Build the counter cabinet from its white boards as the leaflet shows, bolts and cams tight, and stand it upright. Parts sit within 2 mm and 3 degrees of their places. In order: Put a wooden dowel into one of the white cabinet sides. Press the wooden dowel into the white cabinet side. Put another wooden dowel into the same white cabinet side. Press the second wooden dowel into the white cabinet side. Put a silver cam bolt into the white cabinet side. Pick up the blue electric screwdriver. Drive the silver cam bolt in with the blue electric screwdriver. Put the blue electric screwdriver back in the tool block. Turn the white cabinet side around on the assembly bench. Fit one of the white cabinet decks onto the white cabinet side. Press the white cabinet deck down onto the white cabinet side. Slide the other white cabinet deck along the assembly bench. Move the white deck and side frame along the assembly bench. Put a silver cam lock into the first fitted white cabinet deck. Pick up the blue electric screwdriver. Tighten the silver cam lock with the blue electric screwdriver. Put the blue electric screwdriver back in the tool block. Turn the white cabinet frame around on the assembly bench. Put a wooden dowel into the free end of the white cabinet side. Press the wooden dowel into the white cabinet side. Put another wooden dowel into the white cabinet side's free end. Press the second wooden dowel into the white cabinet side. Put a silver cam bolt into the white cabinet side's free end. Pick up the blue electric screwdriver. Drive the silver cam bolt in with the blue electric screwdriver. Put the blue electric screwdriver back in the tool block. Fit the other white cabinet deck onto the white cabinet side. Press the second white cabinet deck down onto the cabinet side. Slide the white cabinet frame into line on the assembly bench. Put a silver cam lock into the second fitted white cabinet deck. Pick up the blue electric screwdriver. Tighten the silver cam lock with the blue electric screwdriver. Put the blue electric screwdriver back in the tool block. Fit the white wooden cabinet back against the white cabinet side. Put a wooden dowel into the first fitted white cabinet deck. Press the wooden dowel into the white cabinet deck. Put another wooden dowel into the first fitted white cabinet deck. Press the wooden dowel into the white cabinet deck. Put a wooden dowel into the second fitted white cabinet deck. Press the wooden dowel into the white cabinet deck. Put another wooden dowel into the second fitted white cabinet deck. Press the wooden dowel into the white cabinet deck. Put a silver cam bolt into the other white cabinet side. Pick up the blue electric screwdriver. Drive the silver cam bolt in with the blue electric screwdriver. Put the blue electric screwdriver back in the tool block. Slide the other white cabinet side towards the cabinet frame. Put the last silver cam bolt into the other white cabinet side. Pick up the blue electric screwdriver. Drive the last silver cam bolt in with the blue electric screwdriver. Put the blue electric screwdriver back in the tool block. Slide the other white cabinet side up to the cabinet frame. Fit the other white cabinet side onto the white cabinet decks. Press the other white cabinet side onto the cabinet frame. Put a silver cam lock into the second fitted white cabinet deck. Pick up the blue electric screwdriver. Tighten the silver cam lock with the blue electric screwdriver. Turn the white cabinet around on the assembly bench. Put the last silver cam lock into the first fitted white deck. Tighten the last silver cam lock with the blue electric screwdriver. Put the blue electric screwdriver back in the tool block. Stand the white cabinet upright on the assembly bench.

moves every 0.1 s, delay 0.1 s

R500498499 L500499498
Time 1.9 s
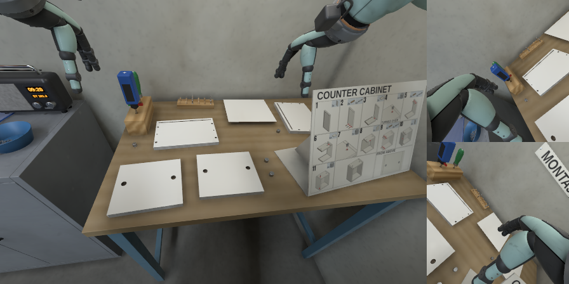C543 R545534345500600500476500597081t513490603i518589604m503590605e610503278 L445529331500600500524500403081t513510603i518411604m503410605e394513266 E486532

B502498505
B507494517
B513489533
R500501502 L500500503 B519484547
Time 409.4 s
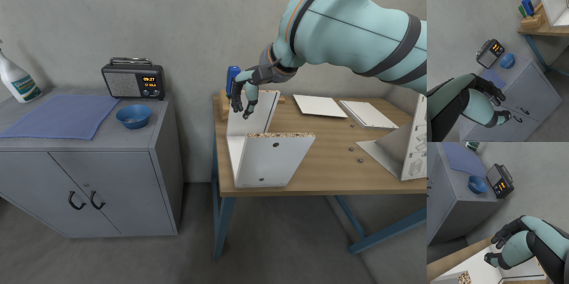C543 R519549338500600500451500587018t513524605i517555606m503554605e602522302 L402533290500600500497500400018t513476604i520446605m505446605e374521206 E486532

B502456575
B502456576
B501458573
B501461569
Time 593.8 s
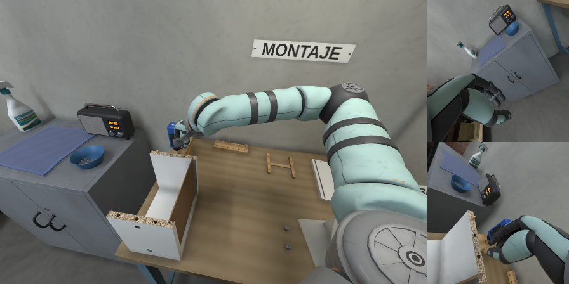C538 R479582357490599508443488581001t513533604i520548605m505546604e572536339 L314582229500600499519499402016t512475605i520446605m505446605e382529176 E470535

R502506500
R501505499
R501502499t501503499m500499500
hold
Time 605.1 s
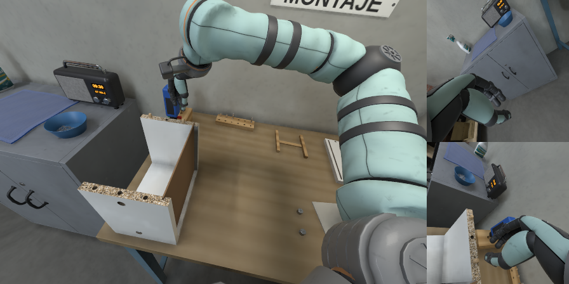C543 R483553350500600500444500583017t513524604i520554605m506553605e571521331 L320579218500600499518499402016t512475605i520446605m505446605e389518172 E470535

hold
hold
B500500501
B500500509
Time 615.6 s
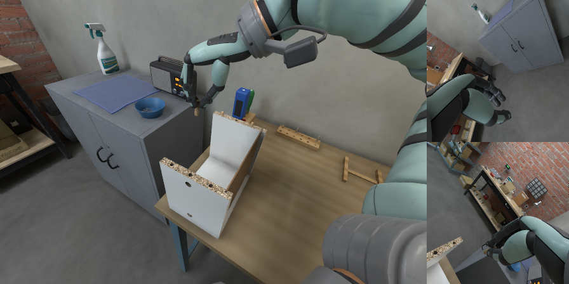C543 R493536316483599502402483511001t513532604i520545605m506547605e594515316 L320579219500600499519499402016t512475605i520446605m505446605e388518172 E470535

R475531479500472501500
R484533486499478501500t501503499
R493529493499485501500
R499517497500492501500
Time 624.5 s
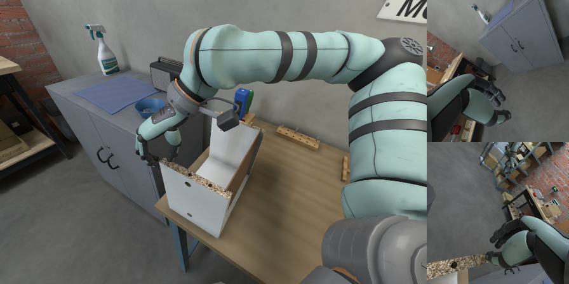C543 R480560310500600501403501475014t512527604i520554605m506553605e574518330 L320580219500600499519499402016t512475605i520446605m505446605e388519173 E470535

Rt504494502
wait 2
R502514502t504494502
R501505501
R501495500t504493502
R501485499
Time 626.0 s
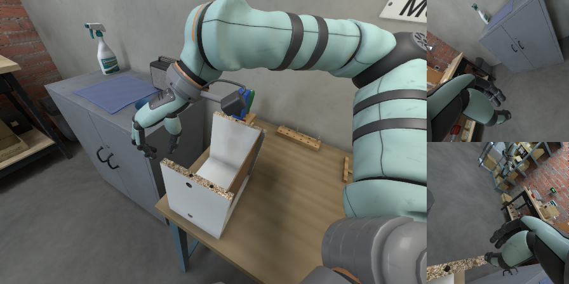C543 R481554308500600500403500475016t513525604i520554605m506553605e575516328 L320579219500600499519499402016t512475605i520446605m505446605e389518172 E470535

Re499500499 L502503499e499503503
Re498504500 L501507500e499506506
R501499500e497509502 L501511501e499509508
Re497511502 L501513501e500510509
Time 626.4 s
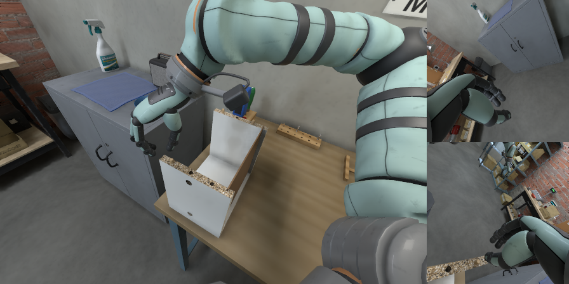C543 R482550307500600500403500475016t513525604i520554605m506553605e576513326 L321579217500600499518499402016t512475605i520446605m505446605e389517173 E470535

Re497513503 L501515500e500511510
R502497499e496515503 L501516499500500500500e500512511
Re496515504 L502517499e500514511
Re495516504 L502517499e500514512
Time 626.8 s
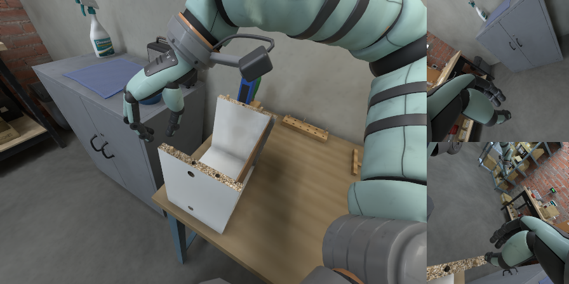C546 R485540302500600500403500476016t513525604i520554605m506553605e578510322 L323578213500600498518498402016t512475605i520446605m505446605e392512173 E470535

R501499499e495515504 L502515500e500513512
Re495514504 L501513499e500512511
R502499500e495512504 L502511499e500511509
R502500499e496510503 L502508499e500508507
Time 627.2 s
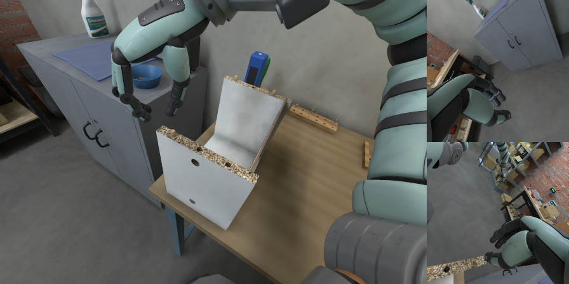C548 R487530297500600500403500476016t513525604i520554605m506553605e579506318 L326575209500600498518498402016t512475605i520446605m505446605e395507173 E470535

R502500499e497507503 L502504499e499505506
L502500498e499502504
hold
hold
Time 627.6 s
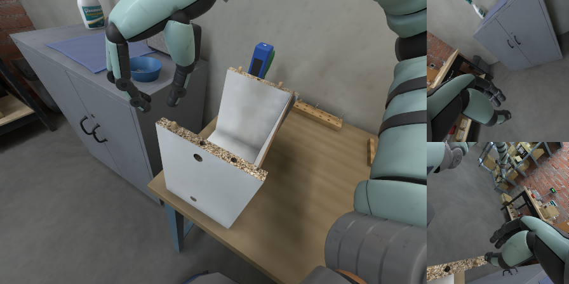C548 R488528296500600500403500476016t513525604i520554605m506553605e579505317 L327574208500600499517499402016t512475605i520446605m505446605e396505173 E470535

hold
hold
B500500492
B500500477
B500500461
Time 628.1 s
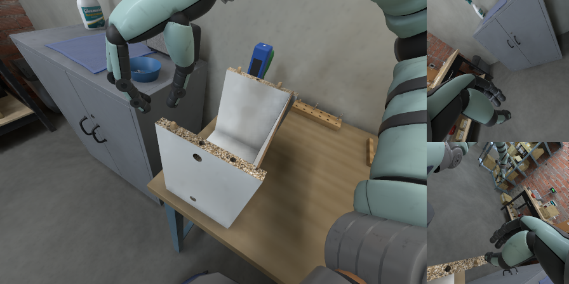C548 R488528296500600500403500476016t513525604i520554605m506553605e581505316 L327574208500600499517499402016t512475605i520446605m505446605e395505175 E470535

B499500448
B499500439
B499500435
B500500436
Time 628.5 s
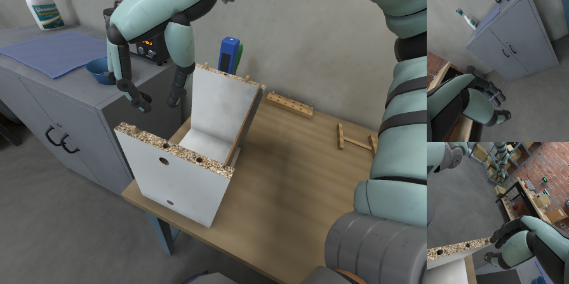C548 R488528296500600500403500476016t513525604i520554605m506553605e582505315 L327574208500600499517499402016t512475605i520446605m505446605e395505176 E470535

B500500443
B499500454
B499500470
B500500486
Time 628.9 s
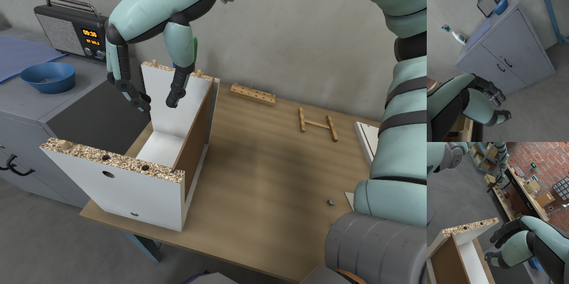C548 R488528296500600500403500476016t513525604i520554605m506553605e580505316 L327574208500600498517498402016t512475605i520446605m505446605e395505174 E470535

hold
hold
hold
hold
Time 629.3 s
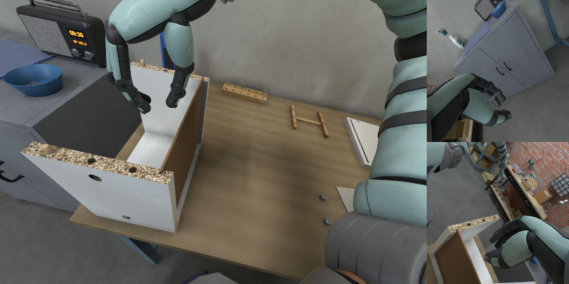C548 R488528296500600500403500476016t513525604i520554605m506553605e579505317 L327574208500600498517499402016t512475605i520446605m505446605e396505173 E470535

hold
R503489506503505500500
R503478515505510500500
R504468527506512500500
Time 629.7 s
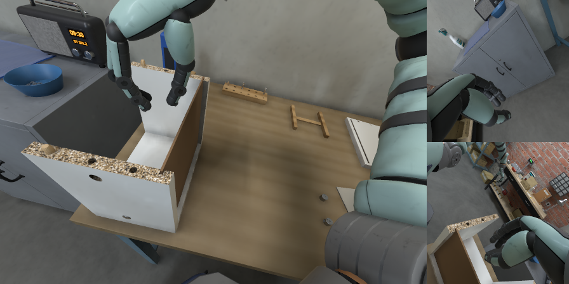C548 R488525298500600503402500481016t513525604i520554605m506553605e579503316 L327574208500600498517499402016t512475605i520446605m505446605e396505173 E470535

R506462537507513501500
R508461543507513501500
R510464546506513501500
R511467549506512502500
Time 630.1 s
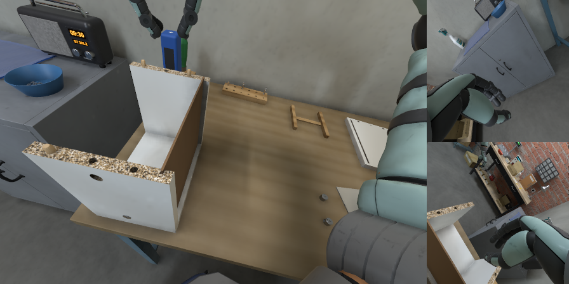C548 R491509315500599512400500500016t513525604i520554605m506553605e578500314 L327574208500600499517499402016t512475605i520446605m505446605e396505173 E470535

R512470550506511502500
R513474552506511502500
R514479553505512503500
R517486556505512503500e495500502
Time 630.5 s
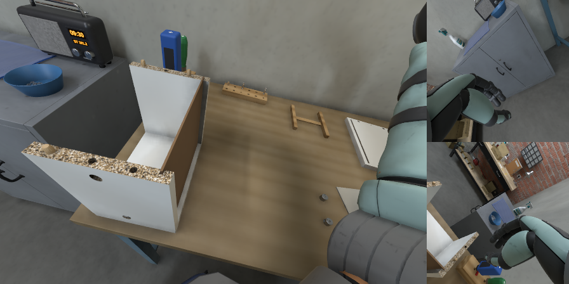C548 R495497338500598519401496517016t513525604i520554605m506553605e575499314 L327574208500600499517499402016t512475605i520446605m505446605e396505173 E470535

R518492557505511503500
R519500556504511504500
R521508555503511505500
R522516553503510505500
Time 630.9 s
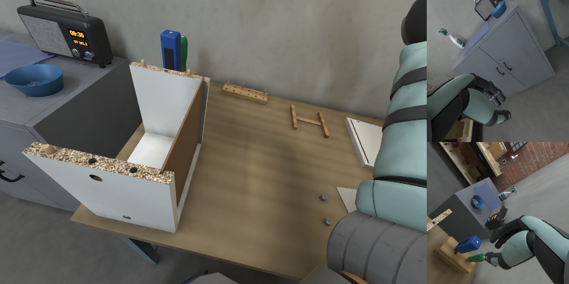C548 R503496362498597523406490533016t513525604i520554605m506553605e574501317 L327574208500600499517499402016t512475605i520446605m505446605e396505173 E470535

R522523550502509504500
R522530547501509504500
R522536543501508505500
R521541537500507505500
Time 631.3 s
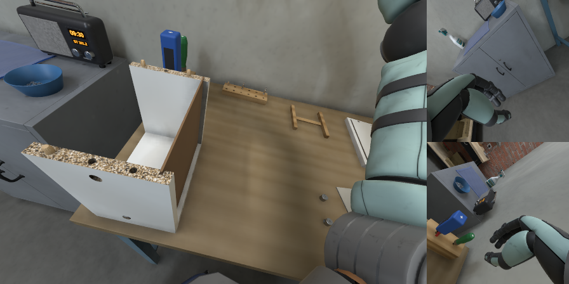C548 R512507384495597525412484545016t513525604i520554605m506553605e578510320 L327574208500600499517499402016t512475605i520446605m505446605e396505173 E470535

R521544533499506504500e512520505
R519547529499505504500e512518503
R518549526499505504500e511521504
R517552523498505504500e509523505
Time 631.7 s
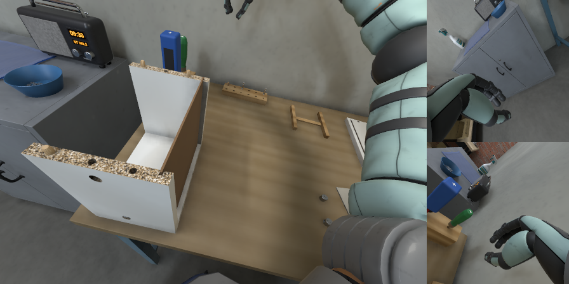C548 R519528398491597524418479553016t513525604i520554605m506553605e583519322 L327574208500600499517499402016t512475605i520446605m505446605e395505173 E470535

R516552520497504504500
R515553518497504504500
R514554515498504504500
R512556513497503504500
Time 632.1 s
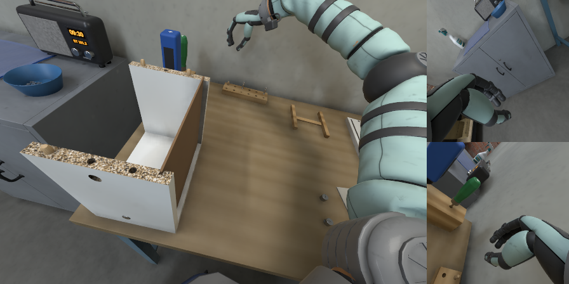C548 R526551407486597520423477559016t513525604i520554605m506553605e587528323 L327574208500600499517499402016t512475605i520446605m505446605e395505173 E470535

R510554511497503503500
R507545508497503503500
R503533505498502502500e494513506
R500517502499501501500
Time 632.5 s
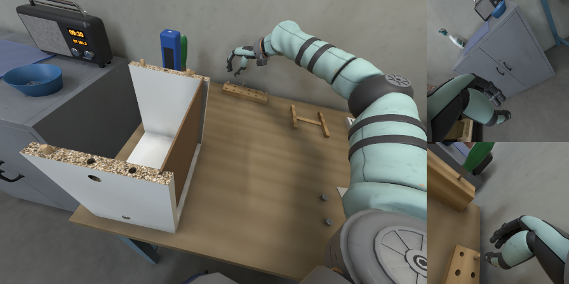C548 R529573411482597517426476563016t513525604i520554605m506553605e587537325 L327574208500600498517499402016t512475605i520446605m505446605e395505173 E470535

hold
R501499498
hold
R500499499
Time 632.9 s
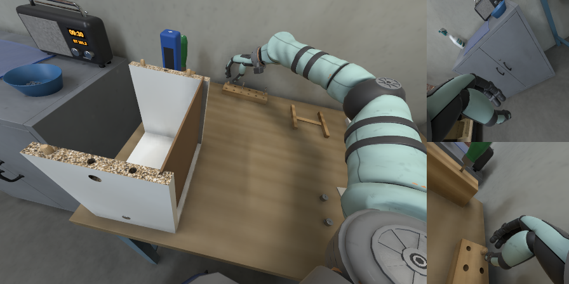C548 R529576412482597516427476564016t513525604i520554605m506553605e587537325 L327574208500600499517499402016t512475605i520446605m505446605e396505173 E470535

R498504500
R497509500
R497511500
R498510500
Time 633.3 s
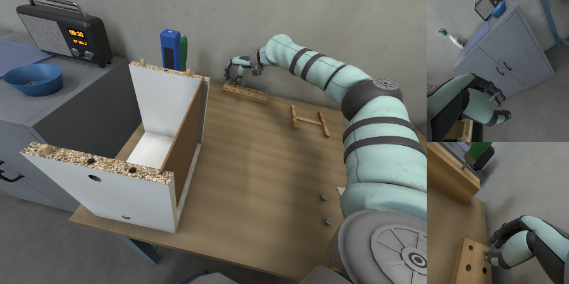C548 R528579412482597516427476564016t513525604i520554605m506553605e586539326 L327574208500600498517499402016t512475605i520446605m505446605e395505173 E470535

R500505500
hold
hold
hold
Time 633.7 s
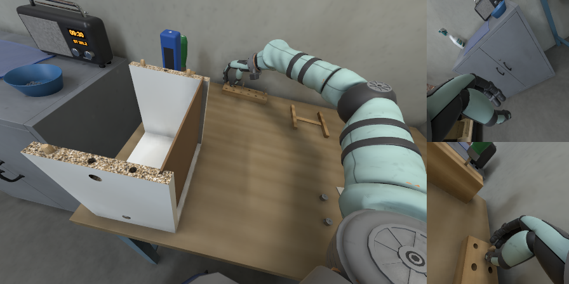C548 R528581412482597516427476564015t513526604i520554605m506553605e585540326 L327574208500600499517499402016t512475605i520446605m505446605e395505173 E470535

hold
Rt500503500i500496500m500496500
hold
Rt500503500i500496500m500496500
Rt500503500i499496500m500496500
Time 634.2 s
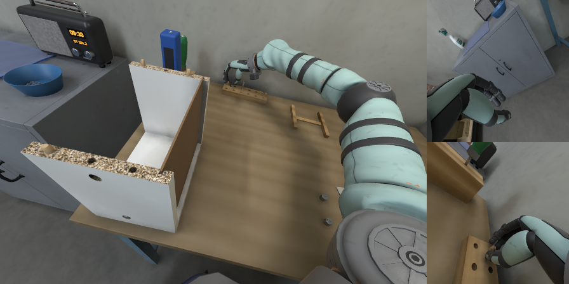C548 R528582412482597516427476564009t513528604i520550605m506550605e585540326 L327574208500600498517499402016t512475605i520446605m505446605e395505173 E470535

Rt500503500
hold
Rt500502499
Rt500503499i500498499m499498499
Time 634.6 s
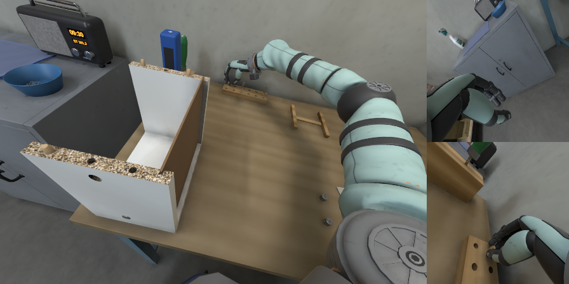C548 R528582412482597516427476564004t513531604i520547605m506547605e585540326 L327574208500600498517499402016t512475605i520446605m505446605e395505173 E470535

hold
hold
Ri500499500
hold
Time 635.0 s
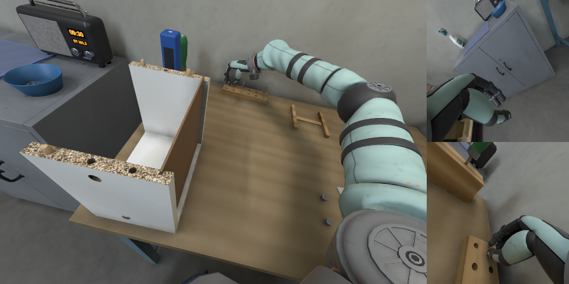C548 R528582412482597516427476564002t513532603i520547605m505546604e585540326 L327574208500600498517499402016t512475605i520446605m505446605e396505173 E470535

R500496499
R500492499
R501487499
R501483499
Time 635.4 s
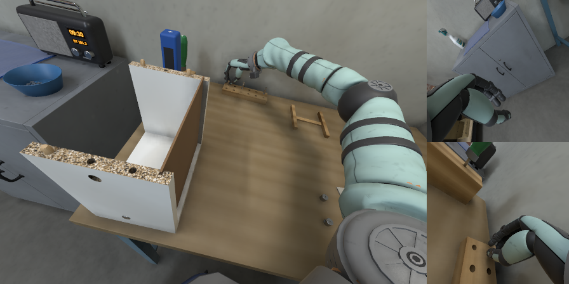C548 R528579412482597516427476564002t513532603i520547605m505546604e585539326 L327574208500600498517499402016t512475605i520446605m505446605e396505173 E470535

R500483499501502498500
R499485498502506495500
R497486497503509493500
R495485496504510493500
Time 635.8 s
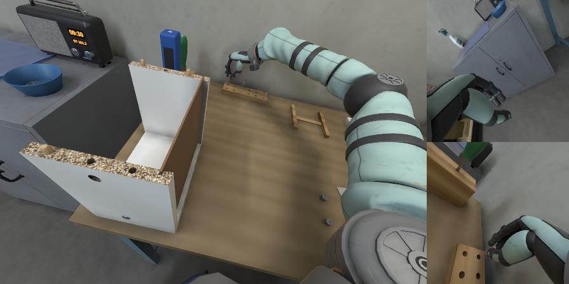C548 R527573412490597520431479569002t513532603i520547605m505546604e585533325 L327574208500600498517498402016t512475605i520446605m505446605e395505173 E470535

R494480495504510493500
R492476493504510493500
R488467490504509493500e491478497
R485456487503509493500
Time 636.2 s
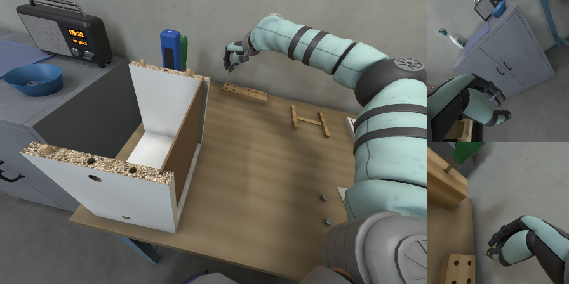C548 R524562409503596527439481577002t513532603i520547605m505546604e584525323 L327574207500600498517498402016t512475605i520446605m505446605e395505173 E470535

R482449484502508494500
R481447481502505495500i499498499
R481447479
R482448477500499498500
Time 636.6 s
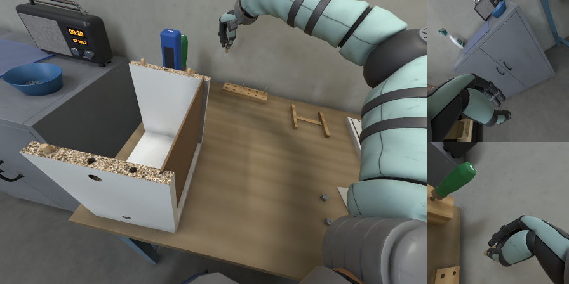C548 R516540402513595529444483581002t513532604i519546605m505546604e578515322 L327574207500600498517498402016t512475605i520446605m505446605e396505173 E470535

R483449476499497499500i500499500
R483449474499496501500e485479495
R483450472498494502500e487480493
R485451470497492503500e487481493
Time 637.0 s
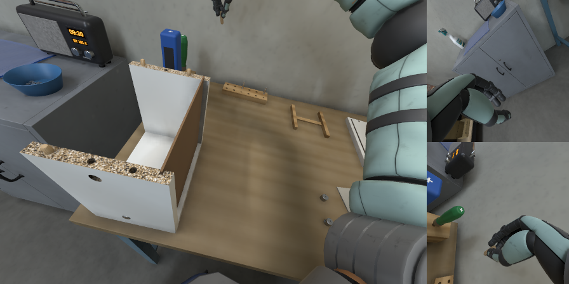C548 R507518391510596528439484578002t513532604i520546605m505546604e573506320 L327574208500600498517499402016t512475605i520446605m505446605e396505173 E470535

R485454467497490504500
R486455465497488506500
R487457462496487507500
R488460459495486507500
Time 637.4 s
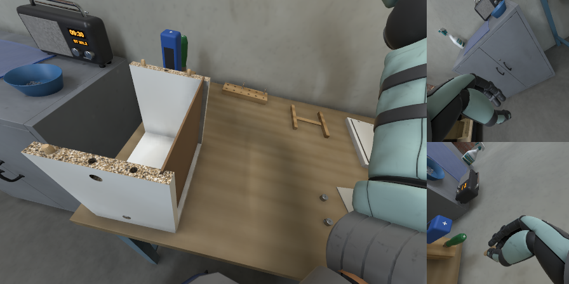C548 R500499376498597524428482567002t513532604i520546605m505546604e570500316 L327574208500600498517499402016t512475605i520446605m505446605e396505173 E470535

R489465455495484508500
R491471451495483509500
R494479448495484508500
R496489445495486507500t499502499e517499493
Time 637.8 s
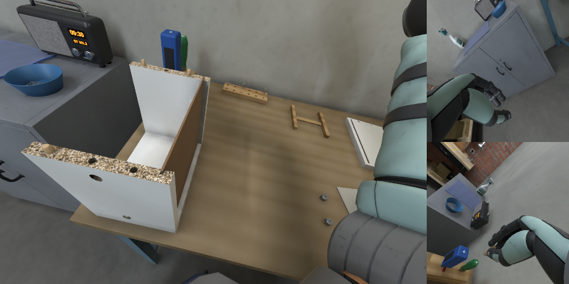C548 R495486354482597515416477549002t513532604i520546605m505546604e573497314 L327574208500600499517499402016t512475605i520446605m505446605e396505173 E470535

R498503446497491505500
R501518449
R503527461498499501500
R503529478t500502500
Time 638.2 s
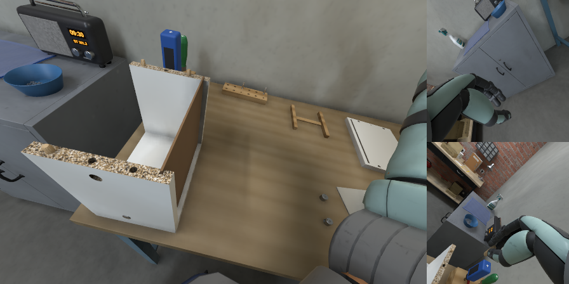C548 R494492333477597511414474543002t512532603i520546605m505546604e583499311 L327574208500600499517499402016t512475605i520446605m505446605e395505173 E470535

R502522491
R502510497t501502500
hold
Rm501500500
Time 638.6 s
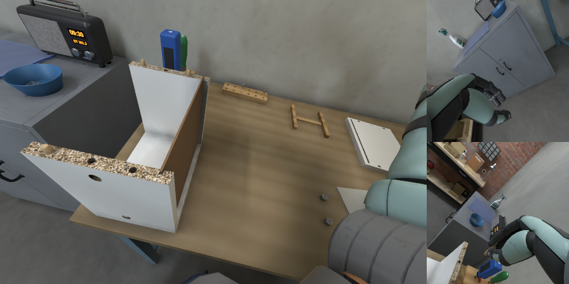C548 R494498331477597510413475543002t513532604i520546605m505546604e586502311 L327574208500600498517498402016t512475605i520446605m505446605e395505173 E470535

hold
B497503500
Rm500499500 B489510500
B478519500
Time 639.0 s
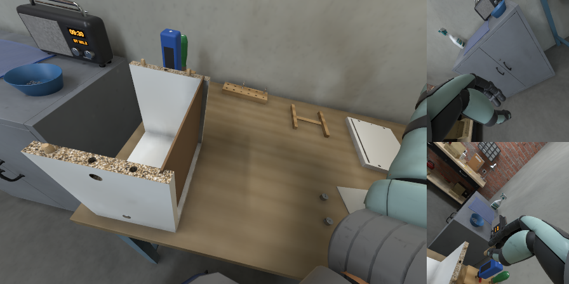C549 R494499331477597509414475543002t513532604i520546605m506547605e586501309 L327573207500600498517498402016t512475605i520446605m505446605e395505171 E470535

B468527501
B460533501
B456537501
B455538501
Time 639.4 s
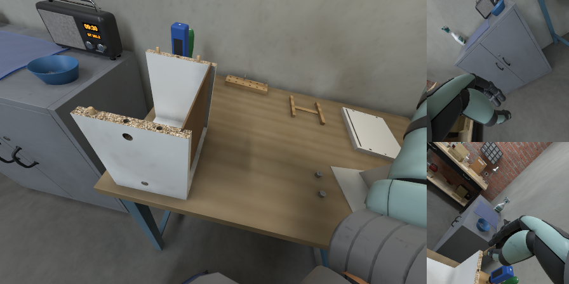C548 R494498330476597510413474543002t513532604i520546605m506546605e587502311 L327574207500600499517499402016t512475605i520446605m505446605e396505173 E470535

B457537501
B461533501
B469526501
B478518501
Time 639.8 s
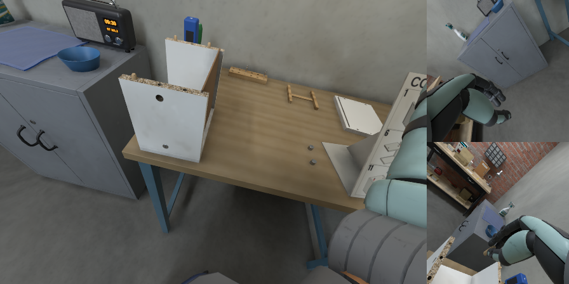C548 R494498331477597510413475543002t513532604i520546605m506546605e587502312 L327575208500600499517499402016t512475605i520446605m505446605e396505175 E470535

Rt500503499i500498499 B489509500
hold
hold
hold
